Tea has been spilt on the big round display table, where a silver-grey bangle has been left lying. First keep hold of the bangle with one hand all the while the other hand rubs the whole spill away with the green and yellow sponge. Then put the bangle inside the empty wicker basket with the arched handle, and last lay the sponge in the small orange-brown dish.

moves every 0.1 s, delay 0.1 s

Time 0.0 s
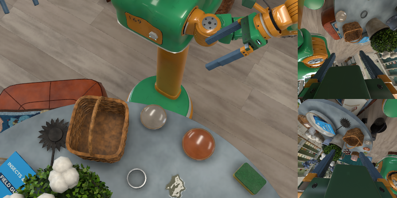C568 R402689399529563429576530558080e428665463 L534678350427568493490480403080e593680376

hold
R502500498499500499500 L500503497500499500500
R505500494498501497500 L498508493501498499491
R511500488496503494500 L495516486503495498500
R517500481494505491500 L493525477504492497493
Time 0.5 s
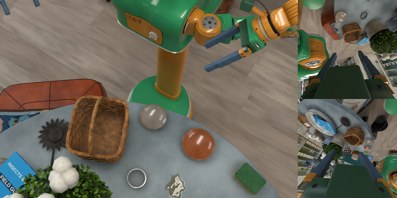C568 R404689397531561427577529556080e428665463 L533680348428569493492481402071e594680376

R521499476492506488500 L492532470504490496500
R524498472491506486500 L491537466504488495493
R525499471490506485500 L489539465504488495500
R524499470490506485500 L489539465504488495493
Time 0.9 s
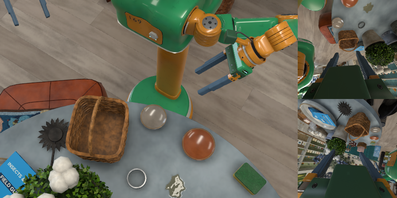C568 R414689385533543416587519545080e432668467 L528697334435575487507489401057e594681374

R523498469490506485500 L488539465504488495500
R522499469490507485500 L488539466504488495492
R520499470490507485500 L487539466504488495500
R519499470490506485500 L487540467503488495492
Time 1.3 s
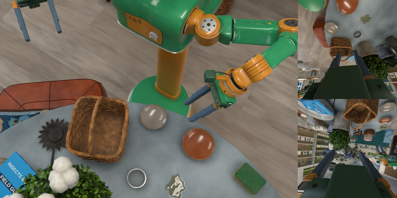C568 R423688371532522408594505534080e431672469 L522714319442580484522496402042e592679364

R517499470490506485500 L486540467503487495500
R516498470491507486496 L485539468504487495492
R515499469493506486500 L484539469504486495500
R514501468496505485491 L483539471504485494500
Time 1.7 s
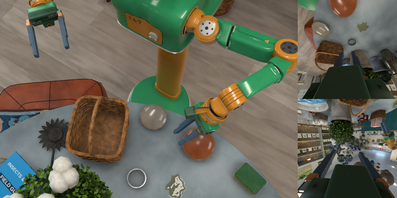C568 R430687357526502403596489526076e423681464 L514731306452585481538501408026e585683347

R512502474499503488500 L485532477503488495500
R509503483501501493500 L490519486501492497500
R506502491502500495500 L495511493499494499500
R505500493502500496500 L496509495499495499500
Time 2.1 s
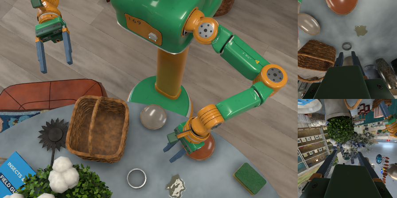C568 R433688347523499403594475523067e417687457 L509741298458588478550502413026e578691338

R504500492502500496500 L496509494500496499500
R503501490502501496500 L495510493500496499500
R502500490502501496500 L494510493500496499500
R503499490501501495491 L495510494500495499500
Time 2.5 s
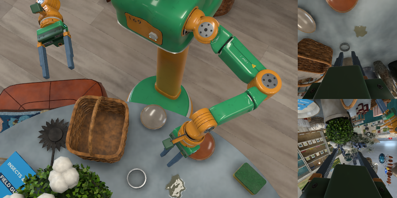C568 R435688343523500403593470522067e415688453 L507745296461589477555502416026e575694336

R505499482502501492500 L490518490501492498500
R506501470505501487491e487491463 L482529483502487496500e486511491
R506502463507501484500e488485457 L477534480502485495500e461521482
R505503461508501483491e492485456 L477532481502486495500
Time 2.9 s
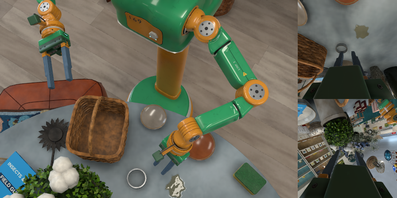C568 R437688331523503403586452519049e409685438 L499756289470592473568501427026e563701329

R505504468508501483500e496493464 L482524487501490497500
R507503476507501483491e499496470 L489514493500494499500
R510504483507501483500 L495506498499497500500
R513506487508501484500
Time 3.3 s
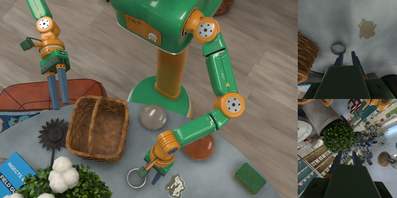C568 R440690318524508403570430512031e408683424 L493764284476593472575500434026e553706327

R513508490510503486500 L500500501
R512510494513504490500
R511511500516505493500
R511512504517506495500
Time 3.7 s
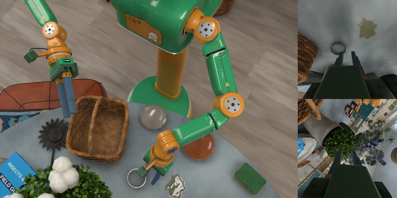C568 R445694314522522405557418494031e410676417 L493764284475593472575500434026e553706327

R513513507517505496500
R514513510517505496500
R515514512518506496500
R516515515518506496500
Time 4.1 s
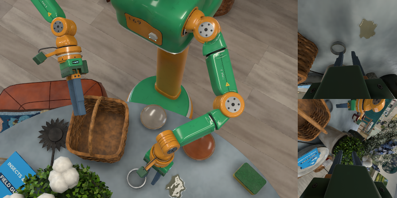C568 R451699317516544412549419468031e415665413 L493764284475593472575500434026e553706327

R518515518517505495500
R519515520517505495500
R520516523517505495500
R521516525518505495500
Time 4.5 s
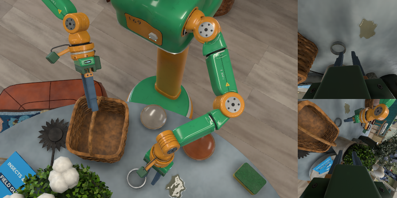C568 R460706325514564424539426445031e420658409 L493764284475593472575500434026e553706327

R523516527518505495500
R524517530517505495500e513489491
R523516530517505495500
R521515529517504495500
